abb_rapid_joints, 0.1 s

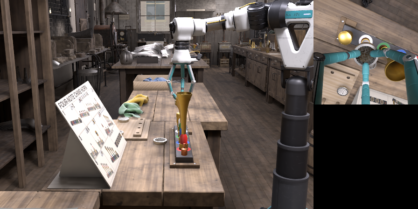R joints 67 68 -71 126 81 -92 22, 466 -309 182, 0 0 -100, 83 56 1, 24, tips 0 -19 198, 15 9 198, -16 9 198. Torso joints 484. Base. Camera 1578 600 471, -71 -67 -22, -69 73 -1
MoveAbsJ [66.7,67.7,-71.3,125.8,80.8,-92.4,22.4], vmax, fine, tool0;
g_MoveTo 23.7;
Set_thumb [0.0,-19.1,198.4];
Set_index [15.0,8.7,198.3];
Set_middle [-15.9,9.1,198.3];
Set_torso [483.9];
Set_base [0.0,0.0,0.0];

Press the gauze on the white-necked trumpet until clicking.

MoveAbsJ [65.5,67.5,-72.0,125.2,79.5,-91.2,22.1], vmax, fine, tool0;
g_MoveTo 34.8;
Set_thumb [0.0,-24.1,199.4];
Set_index [20.1,12.0,199.9];
Set_middle [-20.5,12.0,199.7];
Set_base [0.0,-0.1,0.0];
